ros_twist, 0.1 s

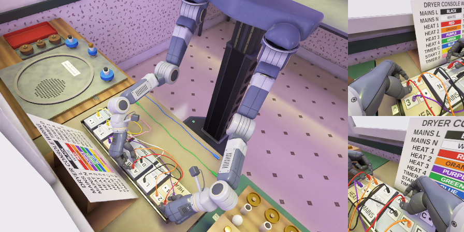R 671 56 82, -15 57 -81, 97 25 -1, 8, tips 15 30 125, 17 63 125, 7 43 68, -10 42 60, -22 40 54. L 672 260 83, -8 -56 -83, -99 10 3, 9, tips 14 -30 125, 16 -64 126, 7 -44 68, -10 -42 60, -22 -40 54. Base. Camera 883 437 920, -47 -41 -78, -71 70 7

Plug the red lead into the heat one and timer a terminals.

right_twist: {linear: {x: 0.003, y: -0.004, z: 0.021}, angular: {x: 0.00, y: 0.00, z: 0.00}}
right_gripper: {position: 0.007}
right_thumb: {thumb_x: 0.000, thumb_y: 0.000, thumb_z: 0.000}
right_index: {index_x: 0.000, index_y: 0.000, index_z: 0.000}
right_middle: {middle_x: 0.008, middle_y: 0.001, middle_z: -0.021}
right_ring: {ring_x: 0.000, ring_y: 0.000, ring_z: 0.000}
right_little: {little_x: 0.000, little_y: 0.000, little_z: 0.000}
left_twist: {linear: {x: 0.001, y: 0.001, z: 0.014}, angular: {x: 0.00, y: 0.00, z: 0.00}}
left_gripper: {position: 0.009}
left_thumb: {thumb_x: 0.000, thumb_y: 0.000, thumb_z: 0.000}
left_index: {index_x: 0.000, index_y: 0.000, index_z: 0.000}
left_middle: {middle_x: 0.000, middle_y: 0.002, middle_z: 0.014}
left_ring: {ring_x: 0.001, ring_y: -0.018, ring_z: 0.009}
left_little: {little_x: 0.000, little_y: 0.000, little_z: 0.000}
cmd_vel: {linear: {x: 0.000, y: 0.000}, angular: {z: 0.00}}
